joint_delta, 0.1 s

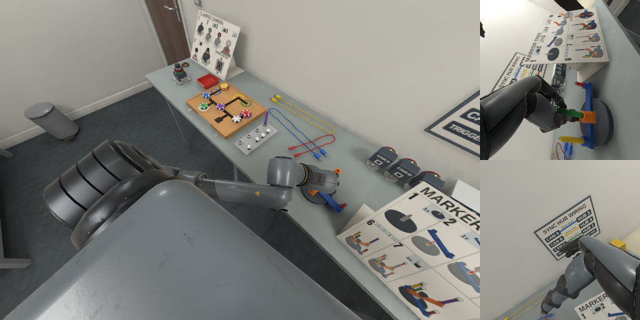R joints 7 68 38 126 -108 78 -82, 494 -276 500, 59 67 -45, 70 -70 -12, 96, tips 17 -13 122, 29 106 123, 6 107 125, -18 107 121. L joints 9 32 -55 128 0 -50 -8, 453 -39 128, 58 -6 -81, -26 93 -26, 0, tips 16 -34 123, 24 -55 125, 6 -45 63, -14 -43 56. Torso joints 740. Base. Head 37 57. Camera 105 42 631, 43 33 -84, 61 -79 0

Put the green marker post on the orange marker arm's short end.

Rt500500500 L496499498493496508500501t503490497i499510497m500500500r500500500 B500500500
